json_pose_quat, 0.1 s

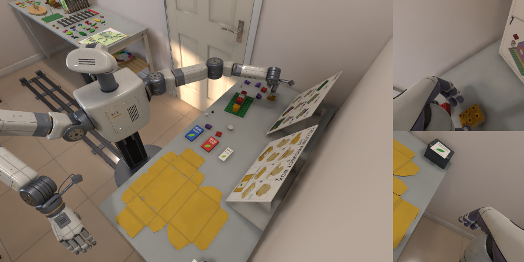R 463 -377 131, 0 0 -100, 100 0 0, 96, tips 15 -12 123, 21 106 124, 4 106 125, -13 107 122, -28 104 102. L 424 830 47, 0 0 -100, 31 -95 0, 40, tips 15 -20 124, 23 -74 125, 6 -76 125, -10 -40 65, -21 -39 59. Base. Camera 882 -186 930, -48 40 -78, 66 75 -2
{"right": {"position": [0.463, -0.377, 0.131], "rotation": [0.001, -0.707, -0.708, 0.000], "gripper": 0.096, "thumb": [0.015, -0.012, 0.123], "index": [0.021, 0.106, 0.124], "middle": [0.004, 0.106, 0.125], "ring": [-0.013, 0.107, 0.122], "little": [-0.028, 0.104, 0.102]}, "left": {"position": [0.424, 0.830, 0.047], "rotation": [0.001, 0.987, 0.159, -0.001], "gripper": 0.040, "thumb": [0.015, -0.020, 0.124], "index": [0.023, -0.074, 0.125], "middle": [0.006, -0.076, 0.125], "ring": [-0.010, -0.040, 0.065], "little": [-0.021, -0.039, 0.059]}, "base": [0.000, 0.000, 0.000]}

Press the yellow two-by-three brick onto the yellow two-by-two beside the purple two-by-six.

{"right": {"position": [0.463, -0.377, 0.130]}, "left": {"position": [0.424, 0.830, 0.042], "gripper": 0.046, "thumb": [0.015, -0.017, 0.124], "index": [0.023, -0.078, 0.125], "middle": [0.006, -0.077, 0.125], "ring": [-0.010, -0.040, 0.066], "little": [-0.021, -0.039, 0.060]}}
